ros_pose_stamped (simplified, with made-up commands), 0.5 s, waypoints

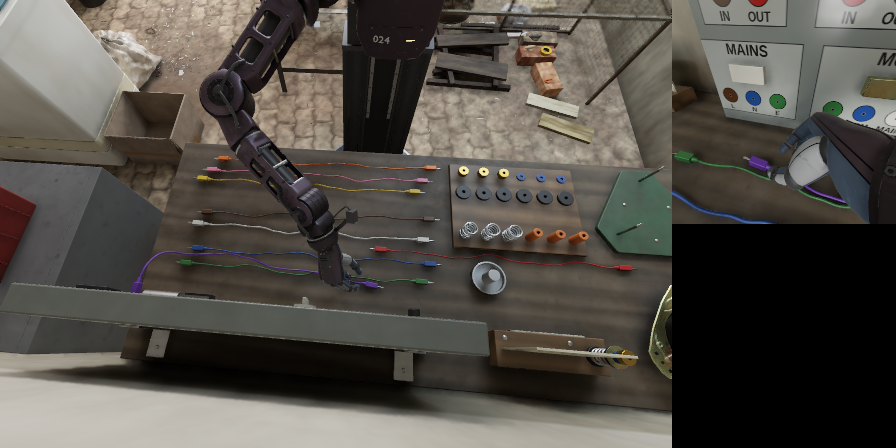R 608 -47 39, 6 61 -79, 99 -11 0, 11, tips 13 23 104, 12 56 106, 5 36 62, -8 34 55, -18 33 50. Base. Camera 750 -63 739, -36 -6 -93, -9 100 -3
pose: {position: {x: 0.6081, y: -0.0472, z: 0.0394}, orientation: {x: -0.704, y: -0.632, z: -0.241, w: 0.218}}
gripper: {position: 0.0108}
thumb: {thumb_x: 0.0128, thumb_y: 0.0228, thumb_z: 0.1044}
index: {index_x: 0.0124, index_y: 0.0561, index_z: 0.1055}
middle: {middle_x: 0.0049, middle_y: 0.0364, middle_z: 0.0624}
ring: {ring_x: -0.0081, ring_y: 0.0339, ring_z: 0.0555}
little: {little_x: -0.0183, little_y: 0.0333, little_z: 0.0496}
base: {forward: 0.0000, left: 0.0000, turn_left: 0.000}

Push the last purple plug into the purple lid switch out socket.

pose: {position: {x: 0.6100, y: -0.0368, z: 0.0307}, orientation: {x: -0.704, y: -0.631, z: -0.240, w: 0.217}}
gripper: {position: 0.0111}
thumb: {thumb_x: 0.0128, thumb_y: 0.0225, thumb_z: 0.1041}
index: {index_x: 0.0125, index_y: 0.0558, index_z: 0.1046}
middle: {middle_x: 0.0047, middle_y: 0.0365, middle_z: 0.0626}
ring: {ring_x: -0.0079, ring_y: 0.0340, ring_z: 0.0556}
